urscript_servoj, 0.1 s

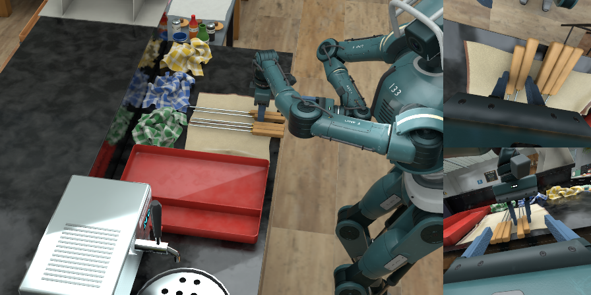R joints 60 31 -114 137 -45 -113 -84, 385 -95 52, 100 1 1, 1 -100 0, 110. L joints 89 -8 -92 60 89 -88 68, 490 -103 18, 2 0 -100, 0 100 0, 34. Torso joints 413. Base. Camera 372 1545 1359, 11 -73 -67, -99 -16 1
servoj([1.0440, 0.5490, -1.9911, 2.3860, -0.7834, -1.9689, -1.4717]) # right
rq_move(0) # right
servoj([1.5608, -0.1406, -1.6001, 1.0415, 1.5581, -1.5385, 1.1823]) # left
rq_move(176) # left
set_torso([0.413])
set_base([0.000, 0.000, 0.0000])

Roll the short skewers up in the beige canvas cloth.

servoj([1.5700, -0.1399, -1.5925, 1.0433, 1.5625, -1.5485, 1.1830]) # left
rq_move(185) # left
set_base([0.000, 0.000, -0.0001])
